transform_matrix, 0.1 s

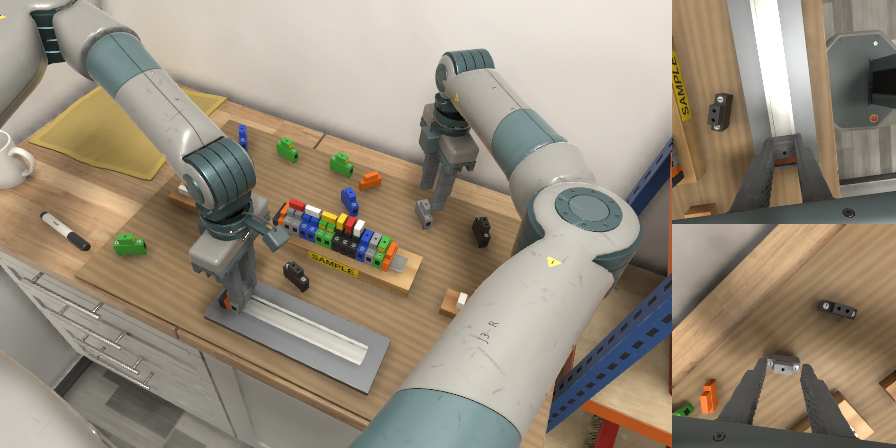R 766 -131 89, 0 0 -100, -73 -69 0, 45. L 420 58 75, 0 0 -100, -100 -7 0, 25. Base. Camera 120 -258 748, 57 29 -77, 49 -87 4
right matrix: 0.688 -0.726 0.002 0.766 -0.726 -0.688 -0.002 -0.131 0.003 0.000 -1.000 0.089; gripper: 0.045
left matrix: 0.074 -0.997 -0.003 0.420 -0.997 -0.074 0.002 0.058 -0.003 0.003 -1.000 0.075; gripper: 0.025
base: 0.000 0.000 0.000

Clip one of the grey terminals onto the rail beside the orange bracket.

left matrix: 0.074 -0.997 -0.002 0.420 -0.997 -0.074 0.003 0.057 -0.003 0.002 -1.000 0.069; gripper: 0.000
